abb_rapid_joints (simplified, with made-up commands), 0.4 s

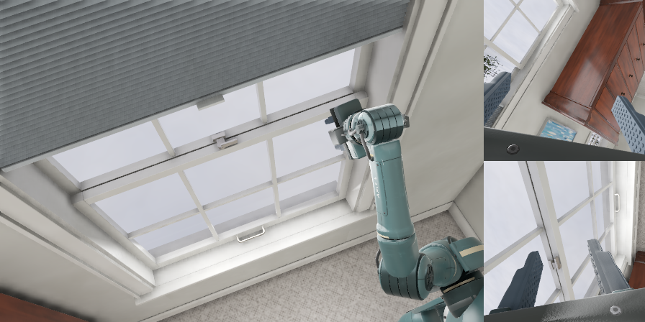R joints 140 -9 57 71 49 101 82, 234 -520 1506, 8 -53 -84, -4 84 -53, 50. L joints 112 64 -45 97 122 -94 22, 371 251 1443, 47 -68 -56, 65 70 -30, 110. Torso joints 450. Camera 505 -84 2299, -6 -49 -87, -94 33 -12
T_ROB_R: MoveAbsJ [140.2,-8.9,56.7,71.4,48.9,100.7,81.5], v10, fine, tool0;
T_ROB_R: g_MoveTo 49.7;
T_ROB_L: MoveAbsJ [112.4,64.2,-45.5,97.1,121.9,-93.8,22.4], v10, fine, tool0;
T_ROB_L: g_MoveTo 110.0;
Set_torso [449.8];

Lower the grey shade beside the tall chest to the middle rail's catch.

T_ROB_R: MoveAbsJ [134.7,-9.8,56.6,63.1,56.2,90.1,91.1], v300, fine, tool0;
T_ROB_L: MoveAbsJ [112.4,64.2,-45.5,97.2,121.9,-93.8,22.4], v10, fine, tool0;
